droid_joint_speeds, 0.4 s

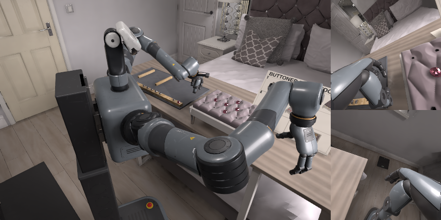R joints 102 100 -90 111 101 -96 120, 515 -393 243, 1 45 -89, 0 -89 -45, 96, tips 17 -13 122, 29 102 125, 6 107 124, -18 107 121. L joints 105 82 -105 136 65 -85 122, 521 230 157, 1 -1 -100, -70 -72 0, 15, tips 17 -24 108, 26 -68 109, 6 -44 75, -13 -40 66. Torso joints 622. Base. Camera -55 -713 767, 31 77 -56, 92 -38 -2

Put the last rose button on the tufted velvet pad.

[0.00, 0.00, 0.00, 0.00, 0.00, 0.00, 0.00, 0.00, 0.000, 0.000, 0.000, 0.000, 0.000, 0.000, 0.000, 0.000, 0.000, 0.000, 0.000, 0.000, -0.24, 0.42, -0.24, 0.22, -0.28, -0.07, 0.36, 0.84, 0.000, 0.000, 0.000, 0.000, 0.000, 0.000, 0.000, 0.000, 0.000, 0.000, 0.000, 0.000, 0.000, 0.000, 0.000, 0.000]
